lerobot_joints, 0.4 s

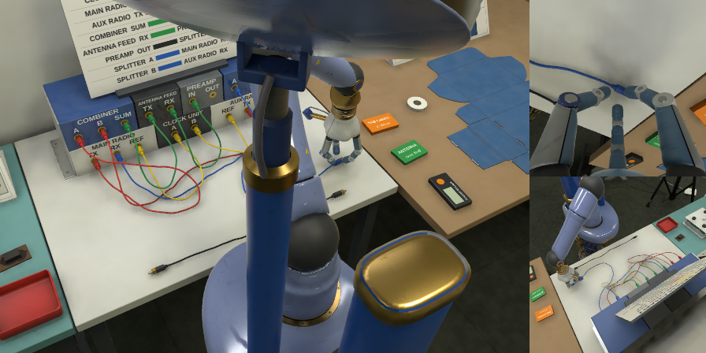R joints 7 46 -49 108 46 47 3, 382 -320 35, -1 -4 -100, 12 -99 4, 25, tips 0 -20 147, 18 10 147, -18 10 146. Torso joints 505. Base. Camera -390 350 1024, 59 -34 -73, -49 -87 2
{"j1.pos": 6.8, "j2.pos": 46.4, "j3.pos": -49.5, "j4.pos": 107.5, "j5.pos": 45.9, "j6.pos": 46.9, "j7.pos": 3.3, "grip.pos": 17, "thumb_x.pos": 0.0, "thumb_y.pos": -20.3, "thumb_z.pos": 146.6, "index_x.pos": 17.6, "index_y.pos": 9.9, "index_z.pos": 146.6, "middle_x.pos": -17.9, "middle_y.pos": 10.0, "middle_z.pos": 146.2, "t1.pos": 504.5, "forward.pos": 0.0, "left.pos": 0.0, "turn_left.pos": 0.0}

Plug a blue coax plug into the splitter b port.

{"j1.pos": 7.0, "j2.pos": 48.6, "j3.pos": -48.3, "j4.pos": 107.8, "j5.pos": 48.8, "j6.pos": 45.2, "j7.pos": 1.8, "grip.pos": 17, "thumb_x.pos": 0.0, "thumb_y.pos": -20.1, "thumb_z.pos": 146.7, "index_x.pos": 17.7, "index_y.pos": 9.9, "index_z.pos": 146.5, "middle_x.pos": -18.0, "middle_y.pos": 10.0, "middle_z.pos": 146.2, "t1.pos": 504.6, "forward.pos": 0.0, "left.pos": 0.0, "turn_left.pos": 0.0}
